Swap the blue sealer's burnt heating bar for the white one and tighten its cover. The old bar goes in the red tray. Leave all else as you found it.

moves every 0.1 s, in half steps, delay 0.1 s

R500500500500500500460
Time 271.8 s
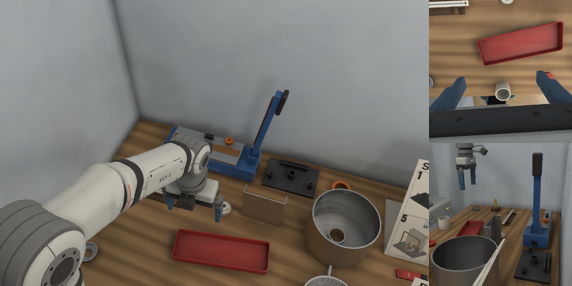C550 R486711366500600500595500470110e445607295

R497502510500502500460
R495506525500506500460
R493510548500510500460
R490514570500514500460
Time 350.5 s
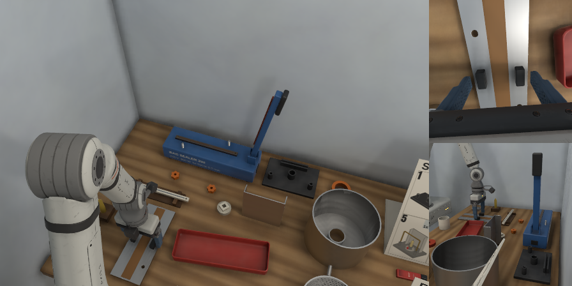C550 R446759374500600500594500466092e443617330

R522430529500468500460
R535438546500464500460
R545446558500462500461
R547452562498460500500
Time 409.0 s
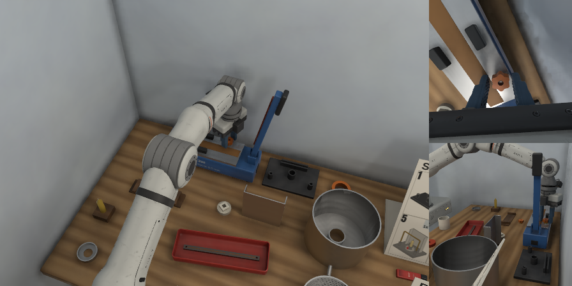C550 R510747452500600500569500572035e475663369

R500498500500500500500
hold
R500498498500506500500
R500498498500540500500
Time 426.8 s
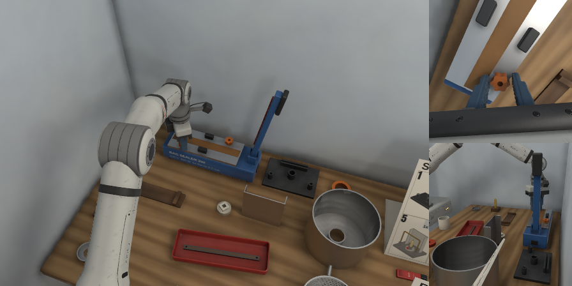C550 R472747450500600501544501410035e456649366

R500500500500392500500
R500500498500394498500
R500500498500394498500
R500498500500392500500
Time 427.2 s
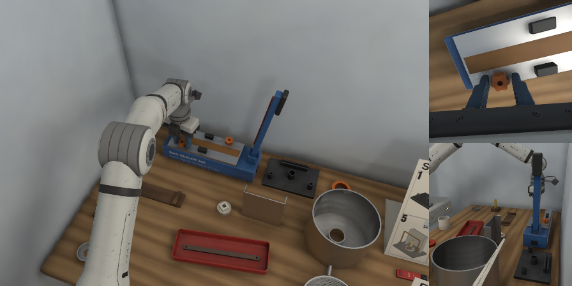C550 R472747450500600501594500467035e456649366

R500498500498392500500
R500500500500392500500
R498500500500392500500
R500500500500392500500
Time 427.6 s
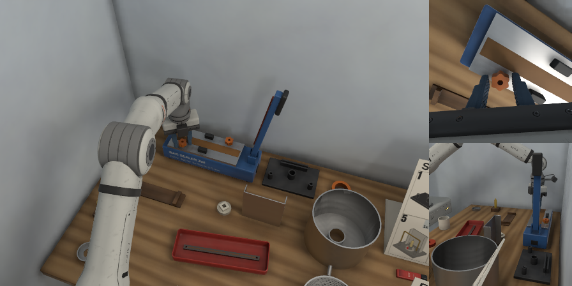C550 R472747450500600501590500543035e456649367

R500500500500392500500
R500500500500394500500
R500498500500394500500
R500498500500392500500
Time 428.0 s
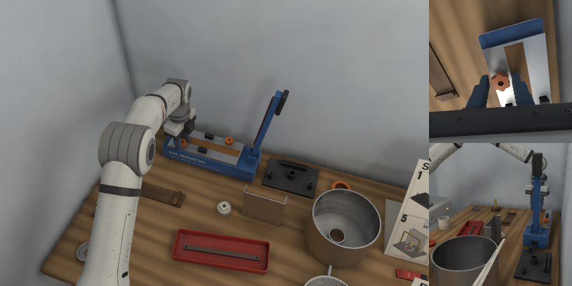C550 R472747450500600500535500594035e456649367

R500500500500392500500
R500500498500396500500
R500500498500410500500
R500498500502430500500
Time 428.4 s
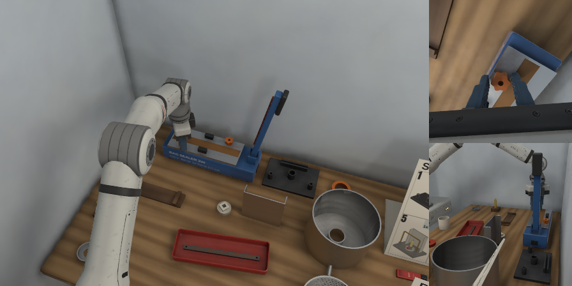C550 R472747450500600500461500592035e456649367

R500498500502460500500
R500498500500486500500
hold
R500500500500502500465
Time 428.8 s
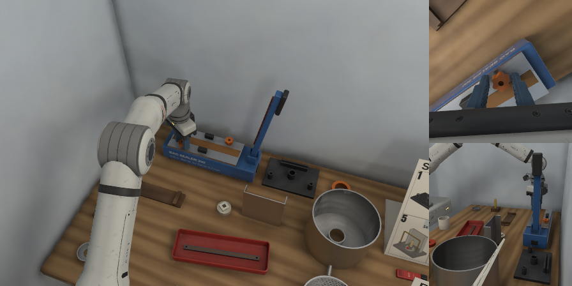C550 R472746450500600500440500580035e456649367

hold
R500500500500500500500
R500500500
hold
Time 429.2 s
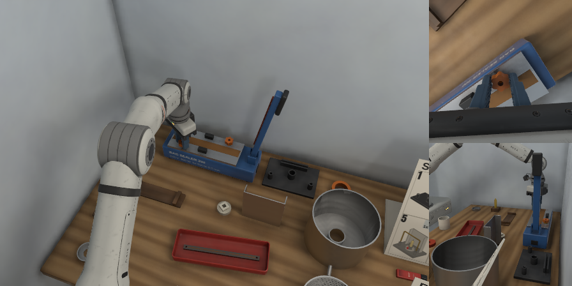C550 R472746450500600500440500580027e456649367

hold
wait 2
R502500500500544500500
R502500500500586500500
R502500498500606500500
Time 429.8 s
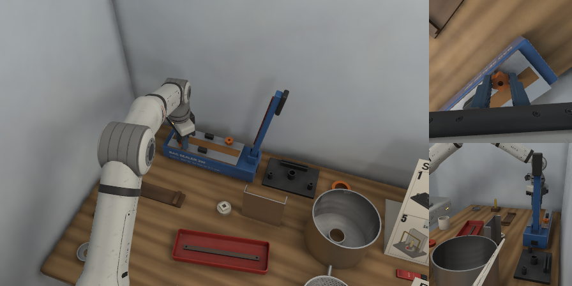C550 R472746450500600501466500594027e456649367

R502500498500608500500
R502500498500608500500
R502500498500608500500
R502500498500608500500
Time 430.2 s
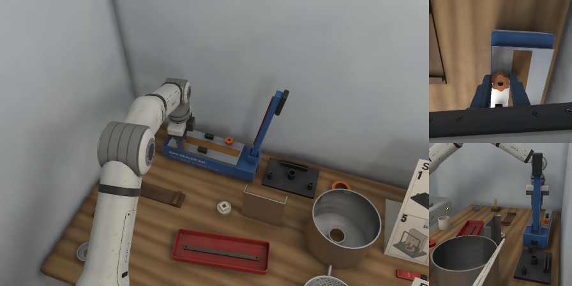C550 R472746450500600501541499591027e456649367

R502500498500608500500
R502500498500608500500
R502500498500610500500
R502500498500610500500
